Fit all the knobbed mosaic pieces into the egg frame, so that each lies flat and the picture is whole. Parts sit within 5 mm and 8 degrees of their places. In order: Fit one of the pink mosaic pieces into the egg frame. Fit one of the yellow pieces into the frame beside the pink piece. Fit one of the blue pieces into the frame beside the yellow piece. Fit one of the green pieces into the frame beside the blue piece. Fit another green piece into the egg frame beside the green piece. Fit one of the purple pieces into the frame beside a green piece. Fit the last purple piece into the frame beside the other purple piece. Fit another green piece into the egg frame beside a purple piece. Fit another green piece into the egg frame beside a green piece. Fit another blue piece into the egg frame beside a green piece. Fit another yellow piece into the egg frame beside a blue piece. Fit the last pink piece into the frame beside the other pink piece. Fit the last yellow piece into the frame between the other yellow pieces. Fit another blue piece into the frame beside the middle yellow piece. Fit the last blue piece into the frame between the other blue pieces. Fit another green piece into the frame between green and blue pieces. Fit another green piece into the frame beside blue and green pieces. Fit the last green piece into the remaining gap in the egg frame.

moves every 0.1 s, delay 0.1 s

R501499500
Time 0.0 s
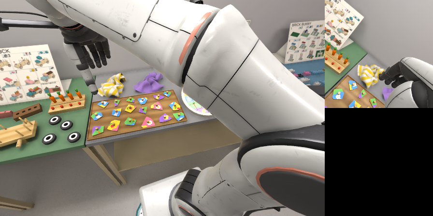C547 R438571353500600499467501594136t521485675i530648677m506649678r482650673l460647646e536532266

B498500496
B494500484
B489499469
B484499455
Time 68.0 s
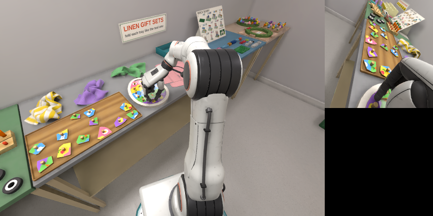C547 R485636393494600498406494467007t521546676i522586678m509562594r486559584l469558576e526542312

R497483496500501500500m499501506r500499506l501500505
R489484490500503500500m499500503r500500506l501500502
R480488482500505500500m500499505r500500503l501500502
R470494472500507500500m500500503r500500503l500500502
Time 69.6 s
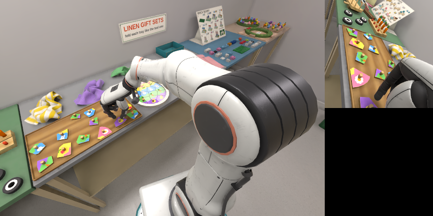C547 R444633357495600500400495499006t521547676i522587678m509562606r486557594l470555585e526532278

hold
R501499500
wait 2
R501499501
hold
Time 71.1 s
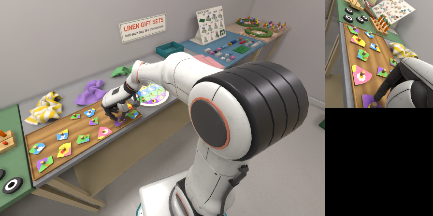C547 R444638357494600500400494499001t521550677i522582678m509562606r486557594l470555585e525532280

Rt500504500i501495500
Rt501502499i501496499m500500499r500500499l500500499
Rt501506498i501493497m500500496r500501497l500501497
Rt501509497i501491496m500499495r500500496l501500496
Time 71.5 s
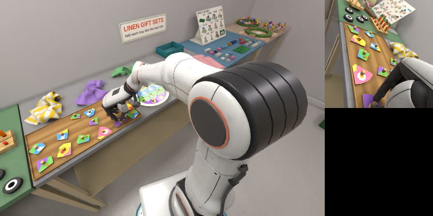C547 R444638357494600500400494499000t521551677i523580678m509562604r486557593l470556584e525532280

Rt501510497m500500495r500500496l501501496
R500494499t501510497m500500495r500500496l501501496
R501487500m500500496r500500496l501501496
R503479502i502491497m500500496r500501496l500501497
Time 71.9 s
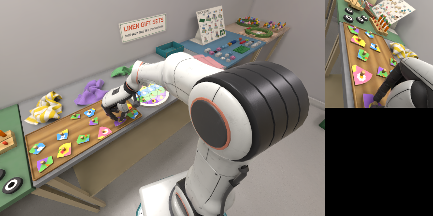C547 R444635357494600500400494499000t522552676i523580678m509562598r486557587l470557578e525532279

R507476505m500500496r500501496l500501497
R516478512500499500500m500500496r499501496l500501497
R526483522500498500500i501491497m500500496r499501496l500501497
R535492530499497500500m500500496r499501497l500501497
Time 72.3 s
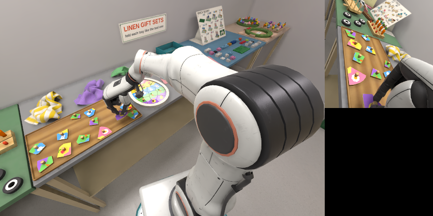C547 R450626363494600500400494497000t522552676i523580678m509562593r486558583l470558575e526532278

R541499535499496500500
R545501538500496499500m500501497r500502498
R546501539500496499500
R545501537500496499500
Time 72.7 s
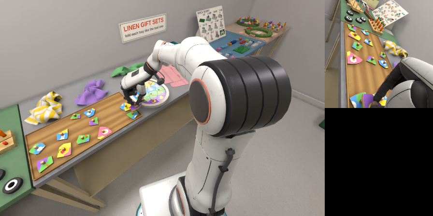C547 R468626379493600500401493491000t522552676i523580678m509563590r486560580l469559573e525534290

R546501538500496499500m500501499r499502499
R545500538500496499500
R543501536499496498500
R538505532500497498500
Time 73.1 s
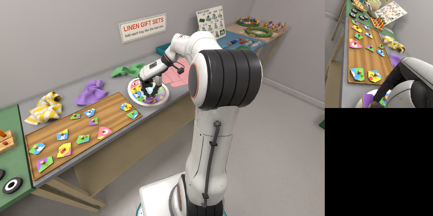C547 R487626395493600499401493485000t522552676i523580678m509564589r485561580l469559572e527539305

R531509526500497499500
R520513516
R510515508
R503513502
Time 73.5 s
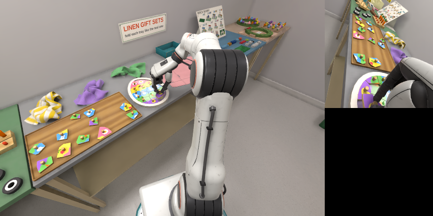C547 R496631403493600498402493483000t522552676i523580678m509564589r485561580l469559572e530543315

R501509500
R500505499
hold
hold
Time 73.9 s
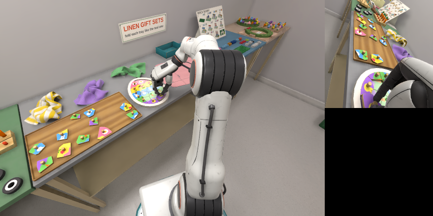C547 R496634403494600498402493483000t522552676i523580678m509564589r485561580l469559572e530544315

hold
hold
hold
R500499498
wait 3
R501499499500499500500
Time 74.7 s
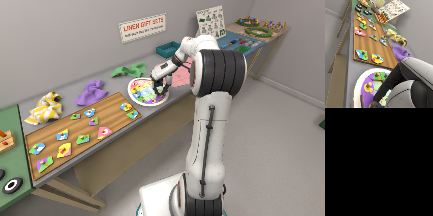C547 R496634403494600499402494483000t522552676i523580678m509564589r485561580l469559572e530543315

R501499500
hold
R500500500
R500502499
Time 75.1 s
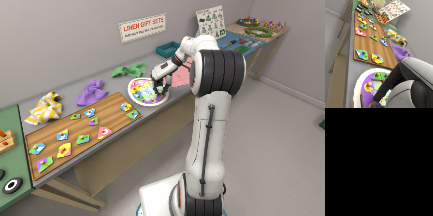C547 R496634403494600498402494482000t522552676i523580678m509564589r485561580l469559572e530544316

R501504499
R501504498
R501503498
R501502498
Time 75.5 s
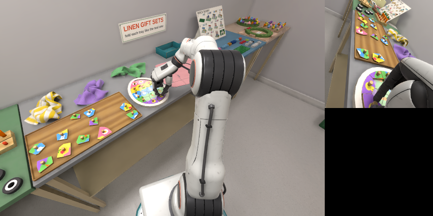C547 R496636403494600499402494482000t522552676i523580678m509564589r485561580l469559572e530544316

R501501498
hold
hold
R500500499500499500500t501507498i501494498
Rt500502499i500498499
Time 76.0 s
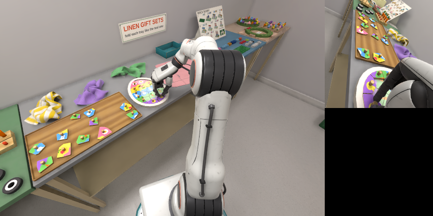C547 R496637403494600499402494482000t522552676i523580678m509564589r485561580l469559572e530544316

R500500499t500499500i500501500
Rt500498500i500501500
Rt500498500i500502500
Rt500498500i500502500
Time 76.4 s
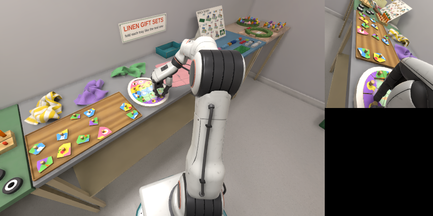C547 R496637403494600498402494481002t521550676i523582678m509564589r485561580l469559572e530544316

Rt500497500i499503500
Rt500498500i499503500m500498504r500498503l500499502
R501495499m500499506r501496505l500499505
R500490498m500499511r501497509l500498504
R499486498i500501500m499499509r501499506l501498507
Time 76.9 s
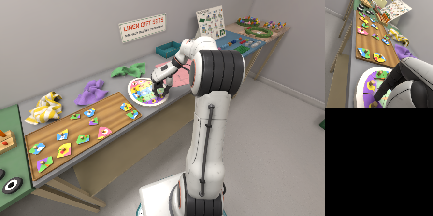C547 R496636403494600498402494481006t521547676i522586678m509563593r486558583l469558576e530544316

R497483496m499500506r500500504l501499505
R490485490500499500500t500499500m500500503r499500503l500501504
R480488482m500500503r499500503l500500502
R469494474500498500500m500500503r500500503l500500502
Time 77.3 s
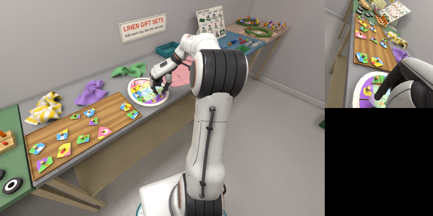C547 R493630400494600498402494480006t521547676i522587678m509562601r486557590l469557582e528541311

R461497467500497500500m500500503r500500503
R457499463500497500500l501499501
R457499463500498500500r500500502l501499501
R456499462500497501500l501499501
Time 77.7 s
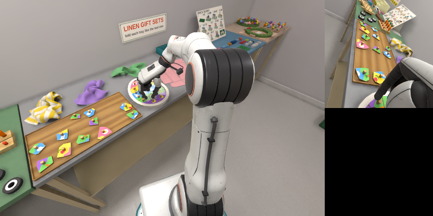C547 R476629386495600498403495477007t521546676i522587678m509562605r486557593l469556584e524537300

R456499462500497501500
R456499462500497501500
R456498462500497502500
R456499462500497502500
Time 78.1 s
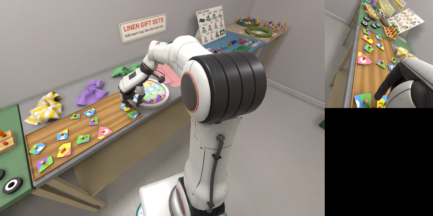C547 R457629369495600499404495472007t521546676i522587678m509562605r486557594l470555584e522534290

R455499462
R457499463500498501500
R456498462500497502500
R455498462499497502500
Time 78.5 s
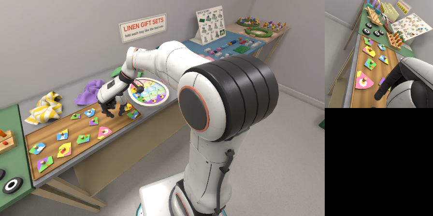C547 R438629352496600499405495469007t521546676i522587678m509562605r486557594l470555584e521533284

R457499464499497502500
R456499463500497502500
R455499462500498502500
R456498463500498502500
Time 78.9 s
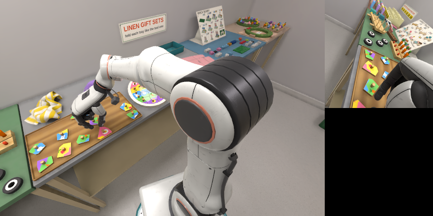C547 R418629336496600498407495464007t521546676i522587678m509562605r486557594l470555584e518533283

R457498464500497502500
R456498463500497502500
R456499463499498502500
R456499464499498502500
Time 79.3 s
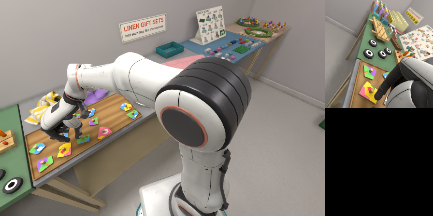C547 R399629319496600498408495461007t521546676i522587678m509562605r486557594l470555584e511534283

R457501465500497502500
R462505468500497502500
R470508475
R482508485
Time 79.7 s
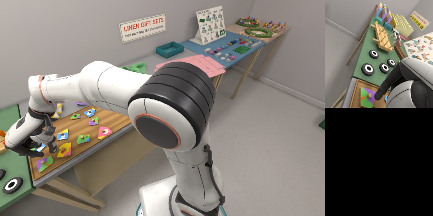C547 R382631304496600498410496457007t521546676i522587678m509562605r486557594l470555584e502537284

R491506492499499502500
R497504498
hold
hold
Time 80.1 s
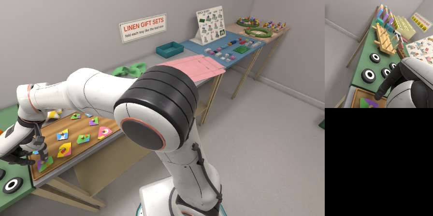C547 R378633301495600497410494456007t521546676i522587678m509562605r486557594l470555584e500538284

hold
R501499500
hold
R501499501
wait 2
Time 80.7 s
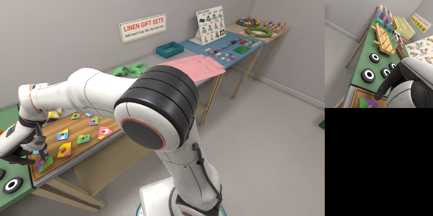C547 R378633302494600497410494456007t521546676i522587678m509562605r486557594l470555584e500538284

hold
R502502500
R503504500
R503508500
R501509500t500501500i500498500
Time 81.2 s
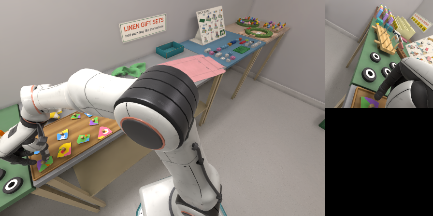C547 R379635302494600497410494456007t521546676i522587678m509562605r486557594l470555584e500538285

R501508500t500504500i500496500
R501505499i500496500
Ri500496500
R501500500t500503500i500496500
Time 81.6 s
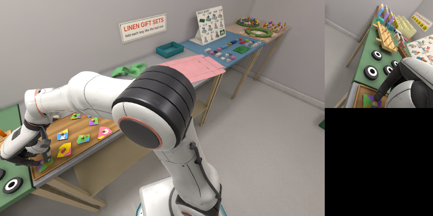C547 R379638301494600497410494456001t521550676i522583678m509562605r486557594l470555584e499538285

Ri500496500
R501500500t500499500i500499500
Rt500502499i500496498r500500499
R501499500t500506498i501493497m500500496r500500496l500501497
R501493500t501510497i502491497l501501496
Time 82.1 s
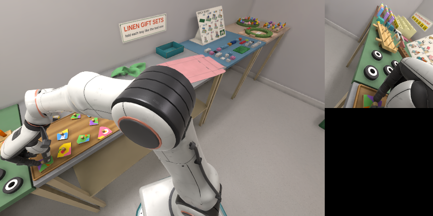C547 R379638302494600497410494456000t521550676i523581678m509562605r486557594l470555584e499538285

R501486500500501500500i501492498m500500495r500500496
R503479501500502500500m500500495r500500496l501501496
R506476504500504500500r500500496
R513477511500510500500t501508498m500500496r500501496l500501497
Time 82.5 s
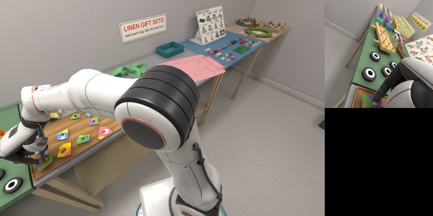C547 R379632302494600497409494458000t521551676i523580678m509562598r486557588l470557579e502537283

R520483517500517500500m500500496r500501496l500501497
R526491522500522500500
R530496526500526500500m500500496r499501496l500501497
R532499528501527500500m500500496r499501496l500501497
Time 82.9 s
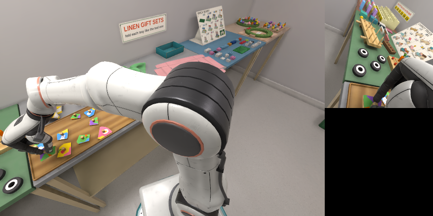C547 R388626310494600498401493485000t521551676i523579678m509562594r486558584l470558576e515533278

R532500528501527500500
R530500526501525499500m500501497r500502498
R528500525501524499500
R527499524501524499500
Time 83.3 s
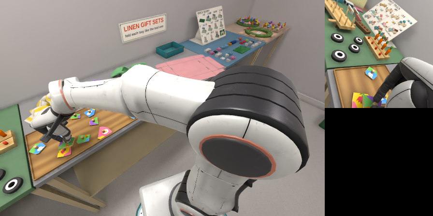C547 R401626323493600500403493525000t521551676i523579678m509563590r486559580l469559573e527532273

R526499523501523499500
R526500523501522499500
R526500524501522499500
R528500526501524498500
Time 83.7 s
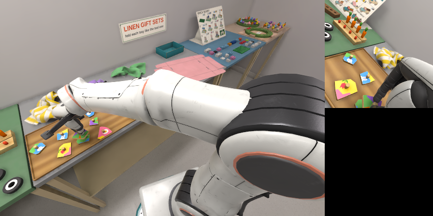C547 R412626333494600502418494556000t521551676i523579678m510564590r486560580l469559573e533532270

R529499526501525498500
R531500528502527499500
R532499530502529499500
R533499530501529498500
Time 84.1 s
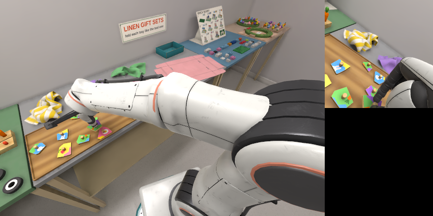C547 R424626345495600504446494584000t521551676i523579678m510564590r486560580l469559573e535532268

R533500531501529498500
R534500531501530498500
R534500531501530499500
R534500532501531499500
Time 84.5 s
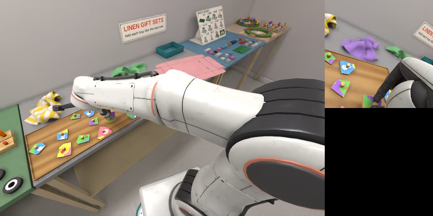C547 R439626359498600505487494599000t521551676i523579678m510564589r486560580l469559573e532532270

R533500531500530498500
R534500532500530498500
R535501532500530498500
R535501532500531498500
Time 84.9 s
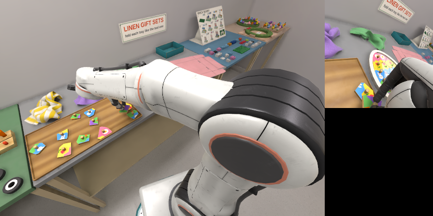C547 R453626373500600505532495595000t521551676i523579678m510564589r486560580l469559573e524532276

R534500531500530498500
R534500531500530498500
R534500531500530498500
R534501531500531499500
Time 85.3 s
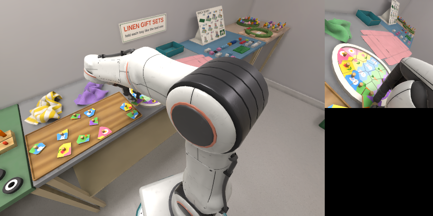C547 R467626387503600504570495571000t521551676i523579678m510564589r486560580l469559573e515534287

R535501532500531499500
R535501532500530499500
R535501532500530498500
R534501531500529499500t502509497r499501499l500500499
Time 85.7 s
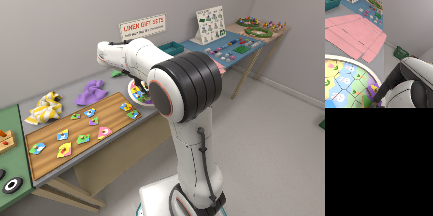C547 R482626401504600502594495533000t521551676i523579678m510564589r486560580l469559573e507541303

R533501530500529499500
R528504525500525499500
R523509520500520499500
R515513513500512500500
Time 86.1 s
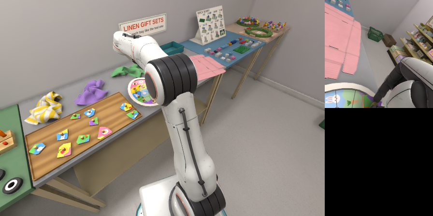C547 R495627413506600500600494493000t522551676i523580678m510564589r485561579l468559572e505551320

R508515507500506500500
R503513501
R501509499
R501504499500500500500
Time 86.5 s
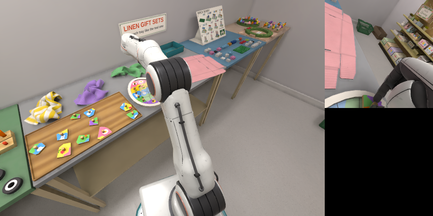C547 R498633415506600499599494484000t522551676i523580678m510564589r485561579l468559572e504553324

hold
hold
hold
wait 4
R500499499500499498500
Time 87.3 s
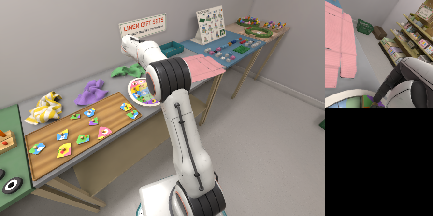C547 R498634415506600499599494484000t522551676i523580678m510564589r485561579l468559572e504553324

R499500499499498496500
R499501499499498496500
R500501500499499497500
R501502499
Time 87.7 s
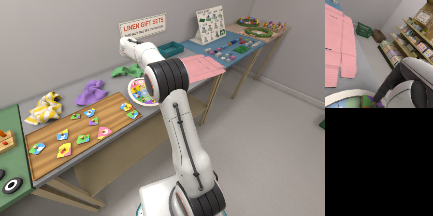C547 R498634415511599498598489487000t522551676i523580678m510564589r485561579l468559572e503555325

R501503499
R501503499
R502503499
R502503499
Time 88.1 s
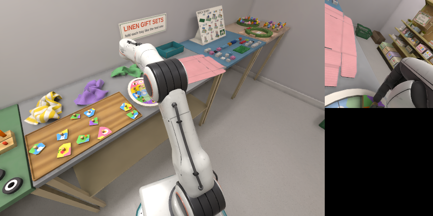C547 R498636415512599497598488487000t522551676i523580678m510564589r485561579l468559572e502555325

R502501499t501508498
hold
R501499499
hold
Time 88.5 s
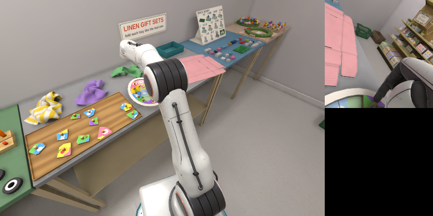C547 R498637415511599497598488487000t522551676i523580678m510564589r485561579l468559572e503555325

hold
R501500500500499500500t501506499i501494498
Rt500502499i500498499
R501500499500499500500t500499500i500501500
Rt500499500i500501500
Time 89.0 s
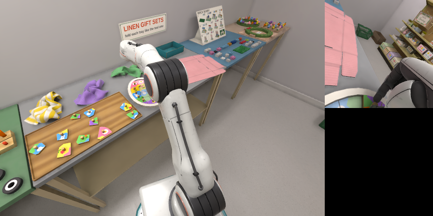C547 R499637415512599497599488488000t522550676i523580678m510564589r485561579l468559572e503555325

Rt500498500i500502500
Rt500498500i499503500
Rt500497500i499504500
Rm500500502r500499501l500499501
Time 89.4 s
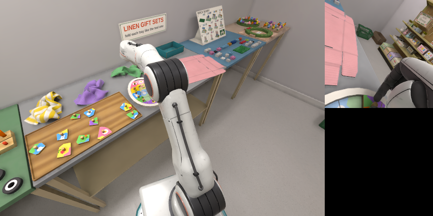C547 R499637415512599497599488488005t521547676i522583678m510564589r485561579l468559572e503555325

R501495499t500499500i499503500m500497505r500498506l501498505
R501490499500500501500i500502500m499498510r500498505
R500485499501500502500m499499506r500498510l501498508
R499483496501500503500m500500504r500499506l501499505
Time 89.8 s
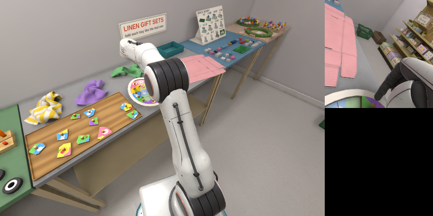C547 R498634415510599498599490488006t521546676i522587678m509561598r486558586l469557578e503554324

R493485489501500503500m500500503r500500505l500500504
R486488481501501502500r500500503l501500502
R477494472501501502500m500500503r500500503l501500502
R470498465m500500503l501500502
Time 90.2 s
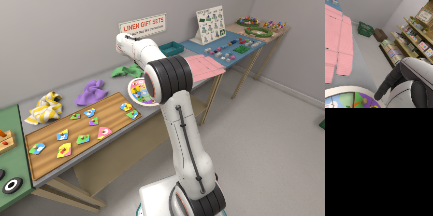C547 R492629407506600500599494487006t521546676i522587678m509561601r486558592l469556582e504549317

R467499461m500500503r500499502l501500502
R466499460499501500500m500500503l501499502
R466499460499502500500m500501503
R466500460
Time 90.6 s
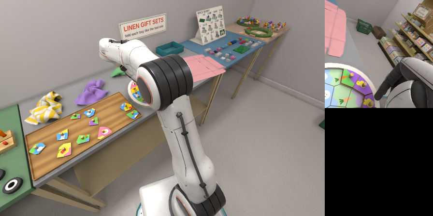C547 R477629390507600500599493486006t521546676i522587678m509561604r486557594l470555585e501545309

R467501460499501501500
R467502461
R472506466499501501500
R478508473
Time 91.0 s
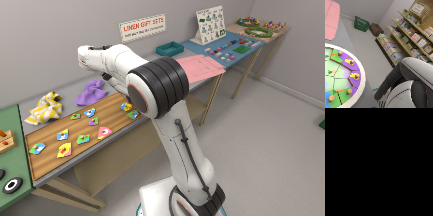C547 R463630374506600500599494485007t521546676i522586678m509562605r486557594l470555585e498544303

R486509482
R494507491
R499503497
hold
